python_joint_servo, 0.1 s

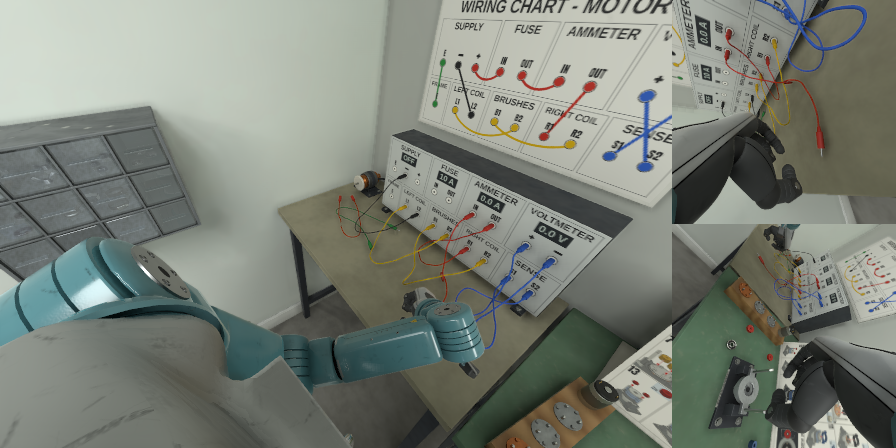R joints -8 30 25 129 52 -83 -51, 376 -371 163, 30 -26 -92, 66 75 0, 11, tips 18 28 106, 17 66 108, 6 43 74. L joints 20 3 -37 100 -35 -106 33, 433 182 78, -16 46 -87, -95 -33 0, 10, tips 18 -29 106, 18 -65 107, 6 -43 74. Torso joints 407. Base. Head 46 40. Camera 97 61 633, 53 55 -65, 72 -70 0
right.servo_j([-0.142, 0.516, 0.436, 2.260, 0.912, -1.447, -0.897])
right.gripper.move(0.011)
right.move_thumb(0.018, 0.028, 0.106)
right.move_index(0.017, 0.066, 0.108)
right.move_middle(0.006, 0.043, 0.074)
left.servo_j([0.348, 0.048, -0.638, 1.737, -0.613, -1.842, 0.571])
left.gripper.move(0.010)
left.move_thumb(0.018, -0.029, 0.106)
left.move_index(0.018, -0.065, 0.107)
left.move_middle(0.006, -0.043, 0.074)
torso.move(0.407)
base.move(0.000, 0.000, 0.000)
head.move(0.798, 0.701)

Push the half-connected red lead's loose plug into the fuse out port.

right.move_thumb(0.018, 0.028, 0.107)
right.move_index(0.017, 0.066, 0.107)
right.move_middle(0.006, 0.043, 0.073)
left.servo_j([0.462, -0.036, -0.605, 1.524, -0.619, -1.927, 0.789])
